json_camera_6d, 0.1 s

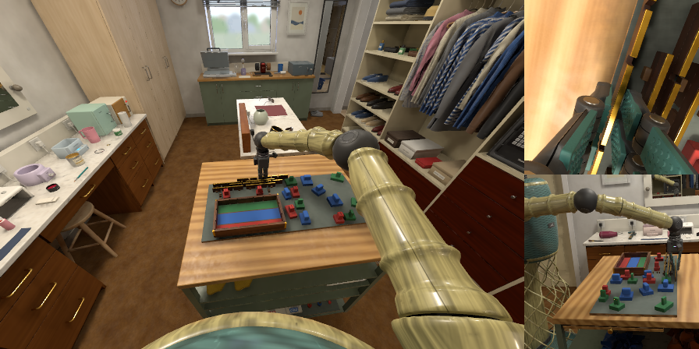R 4 9 1051, 0 77 64, 14 63 -76, 12. Base. Camera 720, 0 -77 -64
{"arm": {"position": [0.004, 0.009, 1.051], "rotation": [0.991, -0.089, 0.103, 0.136, 0.633, -0.762], "gripper": 0.012}, "base": [0.000, 0.000, 0.000]}

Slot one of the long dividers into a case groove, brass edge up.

{"arm": {"position": [0.004, 0.009, 1.051], "rotation": [0.991, -0.089, 0.103, 0.136, 0.633, -0.762], "gripper": 0.000}, "base": [0.000, 0.000, 0.000]}
